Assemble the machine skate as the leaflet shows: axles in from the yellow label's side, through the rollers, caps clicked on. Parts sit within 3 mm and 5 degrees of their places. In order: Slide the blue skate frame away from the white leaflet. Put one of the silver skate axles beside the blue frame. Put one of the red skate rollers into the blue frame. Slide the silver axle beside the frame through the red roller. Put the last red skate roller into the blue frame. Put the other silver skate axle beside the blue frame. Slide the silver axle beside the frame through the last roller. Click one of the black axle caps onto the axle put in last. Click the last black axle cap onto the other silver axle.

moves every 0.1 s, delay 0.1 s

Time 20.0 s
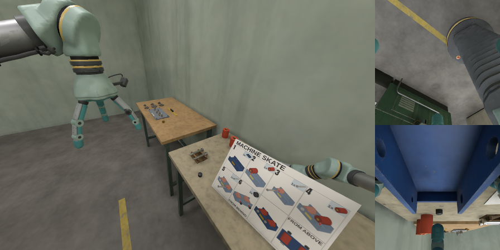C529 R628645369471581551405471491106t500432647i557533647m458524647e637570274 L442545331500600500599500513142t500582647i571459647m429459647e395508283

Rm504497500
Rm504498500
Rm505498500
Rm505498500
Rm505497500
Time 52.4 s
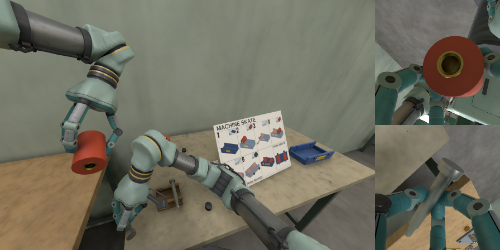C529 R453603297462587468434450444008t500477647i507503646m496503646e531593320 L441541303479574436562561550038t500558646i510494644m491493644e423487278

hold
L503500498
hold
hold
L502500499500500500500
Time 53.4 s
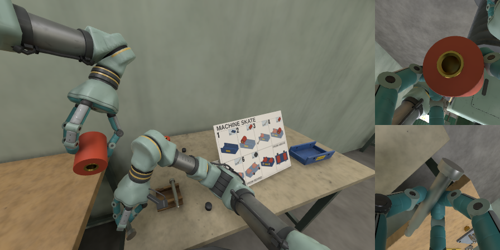C529 R453603297462587468434450444008t500477647i507503646m496503646e532593320 L442542303479574436562561549038t500558646i510494644m491493644e423488278

B501481493
R505498500 B501471489
B501462485
B501453481
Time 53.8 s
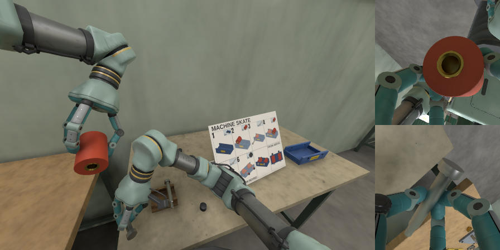C529 R454603297462587468434450444008t500477647i507503646m496503646e537594321 L443542303479574436562561550038t500558646i510494644m491493644e428487279

B501446479
B501440477
B500435475
B500432473
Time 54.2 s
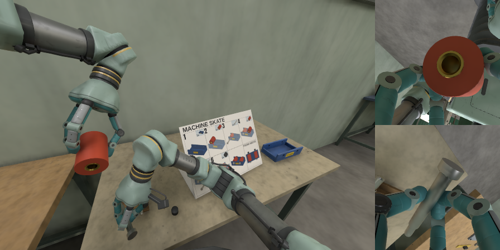C529 R454603297462587468434450444008t500477647i507503646m496503646e532594320 L442542303479574436562561549038t500558646i510494644m491493644e424487278

B501430472
B501430473
B501431473
B501434474
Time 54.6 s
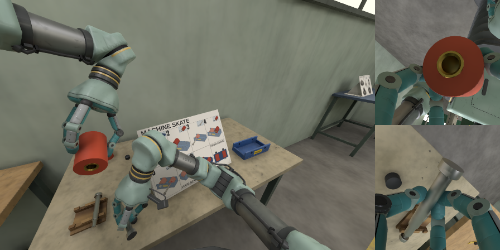C529 R453603297462586468434450444008t500477647i507503646m496503646e536593320 L442542303479574436562561549038t500558646i510494644m491493644e427487279

B501438476
B500444478
B500451481
B501458484
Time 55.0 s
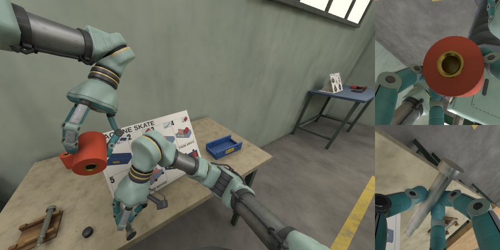C529 R453603296462586468434450444008t500477647i507503646m496503646e530593320 L442542303479574436562561549038t500558646i510494644m491493644e422487277

B501467487
B501477491
B500488495
B501495498
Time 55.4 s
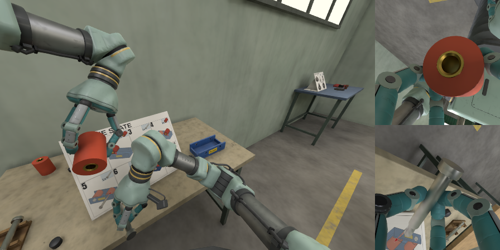C529 R452603297461586467434450444008t500477647i507503646m496503646e530593320 L441541303479574436562561549038t500558646i510494644m491493644e421487278

B505494497
B512487493
B518478489
B523470485
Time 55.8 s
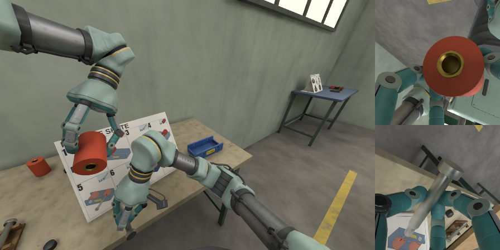C529 R454603297462587468434451444008t500477647i507503646m496503646e534594322 L442542303479574436562560550038t500558646i510494644m491493644e425488280

B529463482
B534457479
B537452477
B539449475
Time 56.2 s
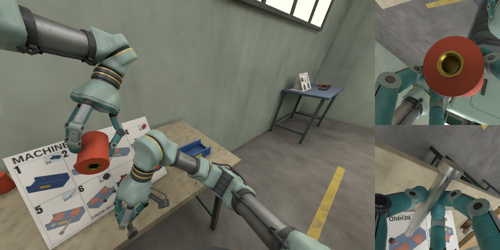C529 R454603297462586468434450444008t500477647i507503646m496503646e532594321 L442542304479574436562561549038t500558646i510494644m491493644e424488279

B541447474
B542445473
B543445473
B542446473
